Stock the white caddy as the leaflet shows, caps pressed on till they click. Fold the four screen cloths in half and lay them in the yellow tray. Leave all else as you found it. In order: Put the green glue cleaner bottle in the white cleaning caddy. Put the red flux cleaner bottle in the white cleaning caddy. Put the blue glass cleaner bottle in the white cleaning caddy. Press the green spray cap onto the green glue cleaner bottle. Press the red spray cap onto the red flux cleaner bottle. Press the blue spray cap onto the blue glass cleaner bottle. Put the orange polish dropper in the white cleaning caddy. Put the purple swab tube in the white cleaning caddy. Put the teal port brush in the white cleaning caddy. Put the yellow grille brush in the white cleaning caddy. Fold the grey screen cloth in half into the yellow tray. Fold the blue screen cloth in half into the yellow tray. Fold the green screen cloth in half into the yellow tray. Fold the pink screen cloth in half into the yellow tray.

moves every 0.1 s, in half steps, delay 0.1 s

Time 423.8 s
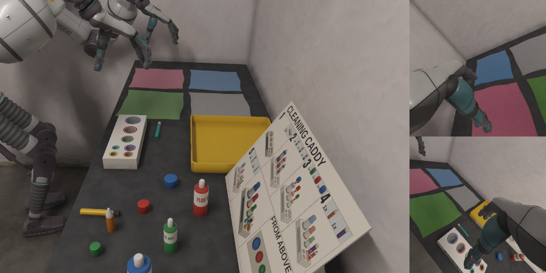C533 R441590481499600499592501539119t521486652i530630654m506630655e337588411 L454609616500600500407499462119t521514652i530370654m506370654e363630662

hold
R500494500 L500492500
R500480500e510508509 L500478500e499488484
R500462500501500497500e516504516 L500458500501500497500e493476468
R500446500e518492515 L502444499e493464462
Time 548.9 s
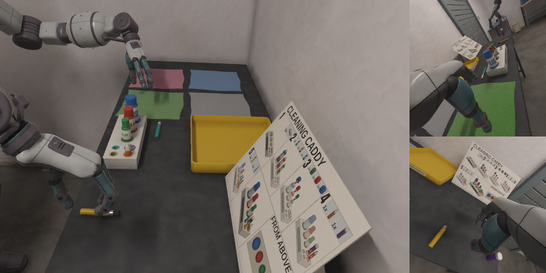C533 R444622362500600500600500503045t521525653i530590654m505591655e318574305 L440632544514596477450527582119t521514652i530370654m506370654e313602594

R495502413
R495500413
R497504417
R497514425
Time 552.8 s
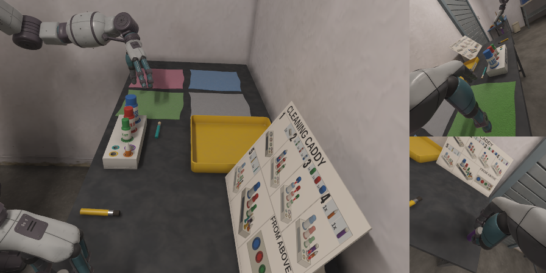C533 R443632332500600500600500503015t522539653i530575654m505574655e308564298 L440632544514596478450526582119t521514652i530370654m506370654e313602594

R499432528t500510497
R500448544i499495499
R501468563t500509498
R501480578t500510498
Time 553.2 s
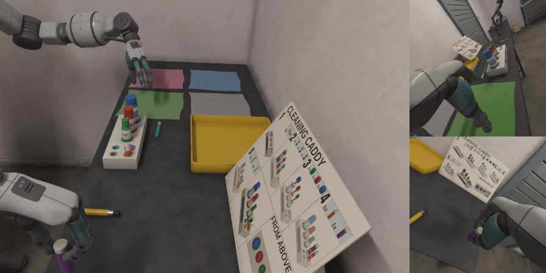C533 R443621341500600500600500503015t522540653i530576654m505574655e310563298 L440632544514596478450526582119t521514652i530370654m506370654e313602594

R502488584t500509498
R502488584t500511497i500494498
R502488586t500512497i500493498m501495498
R502488586t500513496i500492497m501494497
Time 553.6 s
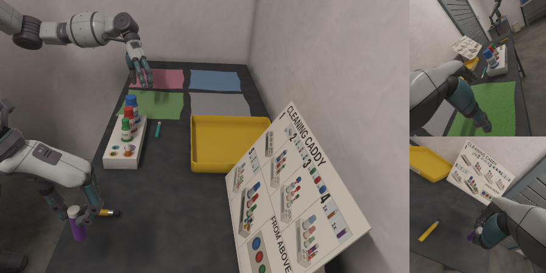C533 R443619356500600500600500502015t522540653i530576654m505574655e314569301 L440632544514596478450526582119t521514652i530370654m506370654e313602594

R502488584
R502488584
R502490584m500494498
R502488584
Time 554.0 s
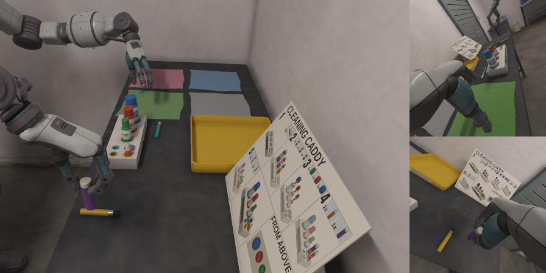C533 R444616377500600500600500503014t522540653i530575654m506574655e324579310 L440632544514596478450526582119t521514652i530370654m506370654e313602594

R502488584e545528539
R502488586t500512497i500494499e548526541
R502488584t500513496i500493498
R502490584
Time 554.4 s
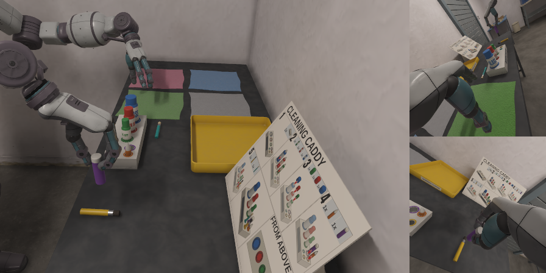C533 R444613395500600500600500503014t522540653i530575654m505574655e334585319 L440632544514596478450526582119t521514652i530370654m506370654e313602594

R502490584t500511497i499494498
R504494585t500509498m501495498
R506496585i499495499
R508498584
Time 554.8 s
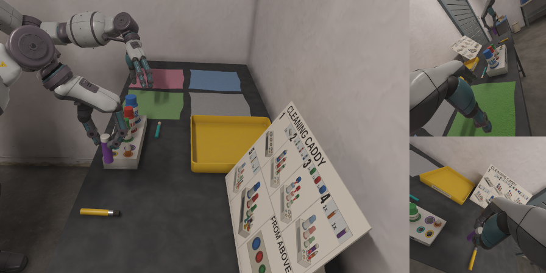C533 R445612411500600500600500503015t522540653i530575654m506574655e342590328 L440632544514596478450526582119t521514652i530370654m506370654e313602594

R510500583
R509500586i500495498m500495498e544516561
R509498586e544512561
R508500584t500510497
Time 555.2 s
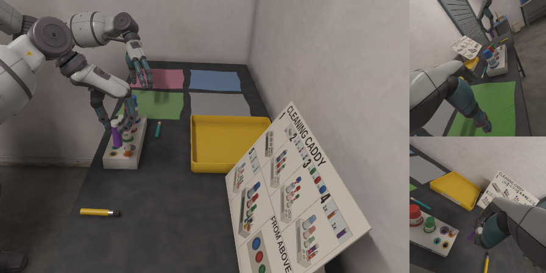C533 R447612429500600500600500503015t522539653i530575654m506574655e351595341 L440632544514596478450526582119t521514652i530370654m506370654e313602594

R508504584
R508504580
R507520563t500509498
R504542543
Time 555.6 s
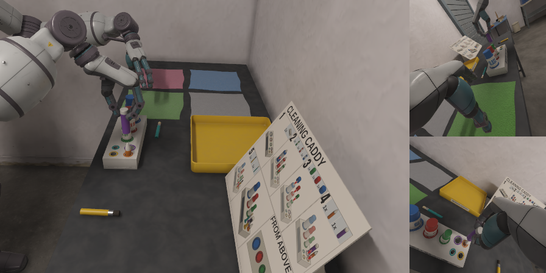C533 R448614447499600500600501503015t522540653i530576654m506574655e360598358 L440632545514596478450526582119t521514652i530370654m506370654e313602594

R503554520
R501556504t500510497e482516498
R499546498t500511497i500494499e485512493
R499534498t500509498i500495499e488510496
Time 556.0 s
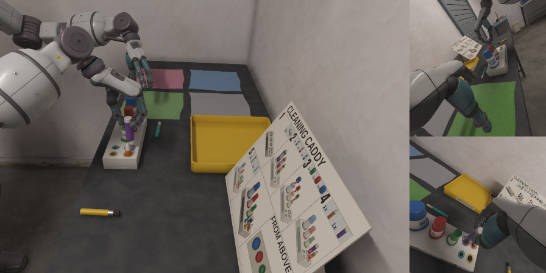C533 R449625450499600500600501503015t522540653i530576654m506574655e358602359 L440632544514596478450526582119t521514652i530370654m506370654e313602594

R500518500e491506499
Re496500499
Rt500509497
hold
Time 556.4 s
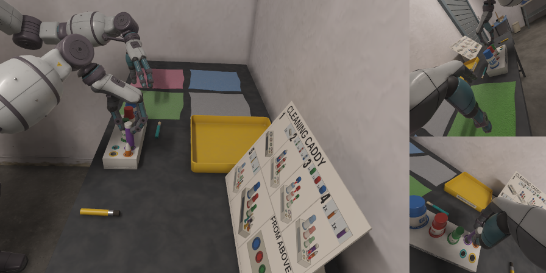C533 R449627450500600500600500503015t522540653i530575655m506574655e357602359 L440632544514596478450526582119t521514652i530370654m506370654e313602594

R500500500
hold
hold
R500504500
R498508501
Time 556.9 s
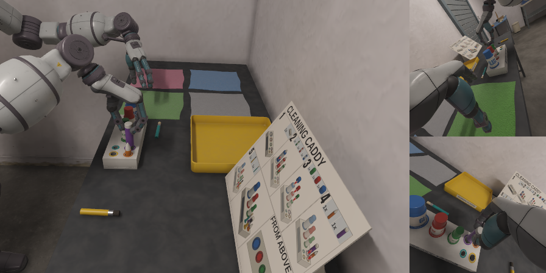C533 R449627450500600500600500503015t522540653i530575655m506574655e357603359 L440632544514596478450526582119t521514652i530370654m506370654e313602594

R498510501
R500510500
R500510500
R500512500
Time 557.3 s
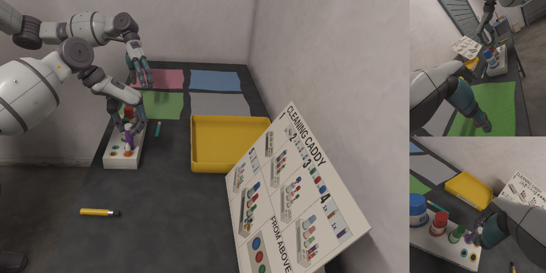C533 R448629450500600500600500503015t522540653i530575655m506574655e356603359 L440632544514596478450526582119t521514652i530370654m506370654e313602594

R500512500
R500512500
R500510500
R500510500
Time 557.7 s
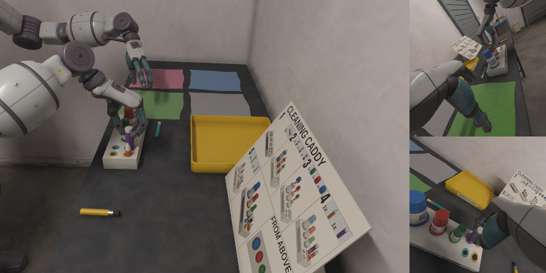C533 R448631450500600500600500503015t522540653i530575655m506574655e355604359 L440632544514596478450526582119t521514652i530370654m506370654e313602594

R500510500
R500510500
R500510500
R500510500
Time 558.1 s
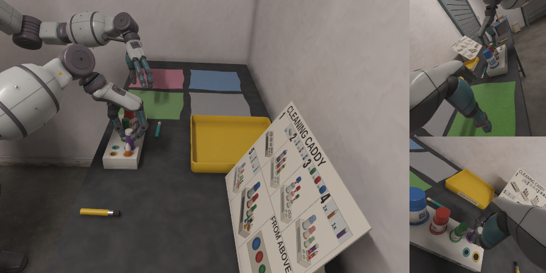C533 R448634450500600500600500503015t522540653i530575655m506574655e354605359 L440632544514596478450526582119t521514652i530370654m506370654e313602594

R500510500
R500510500
R500512500
R500512500
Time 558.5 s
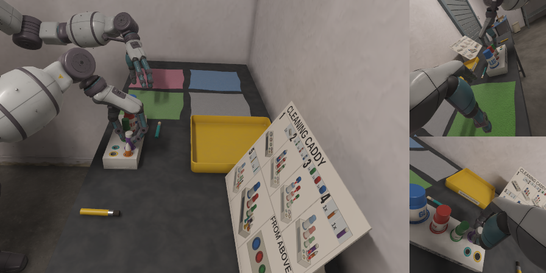C533 R448636450500600500600500503015t522540653i530575655m506574655e353606359 L440632544514596478450526582119t521514652i530370654m506370654e313602594

R500510500
R500510500
R500510500
R500512500
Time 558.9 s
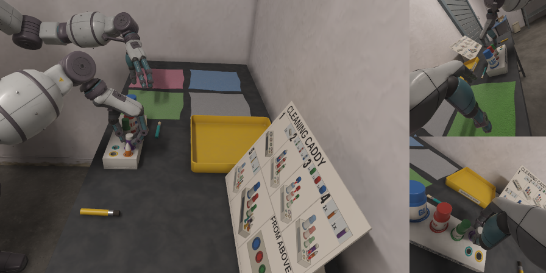C533 R448638450500600500600500503015t522540653i530575655m506574655e353606359 L440632544514596478450526582119t521514652i530370654m506370654e313602594

R500512500
R500500500t500512497i499494498m500495498
Rt501513497i499493498m500494498
hold
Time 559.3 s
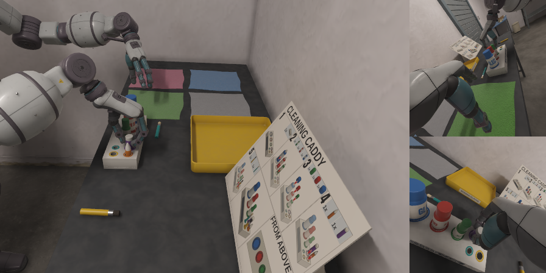C533 R448639450500600500600500503014t522539653i530575654m505574655e353606360 L440632544514596478450526582119t521514652i530370654m506370654e313602594

hold
hold
hold
Rt500511497i500494498m501495498
